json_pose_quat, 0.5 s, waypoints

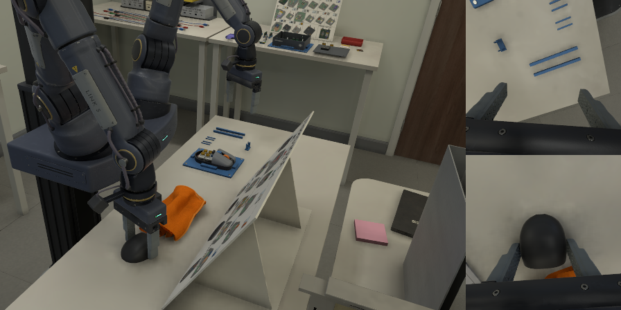R 353 -355 816, 0 0 -100, -94 33 0, 63. L 348 255 912, -1 0 -100, -90 43 1, 99. Base. Camera 725 -910 1413, -28 83 -49, 93 36 7
{"right": {"position": [0.353, -0.355, 0.816], "rotation": [0.001, 0.578, -0.816, 0.001], "gripper": 0.063}, "left": {"position": [0.348, 0.255, 0.912], "rotation": [0.002, 0.534, -0.845, -0.002], "gripper": 0.099}, "base": [0.000, 0.000, 0.000]}

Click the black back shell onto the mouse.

{"right": {"position": [0.350, -0.285, 0.870], "rotation": [0.001, 0.485, -0.875, 0.001], "gripper": 0.060}, "left": {"rotation": [0.001, 0.534, -0.845, -0.002]}}
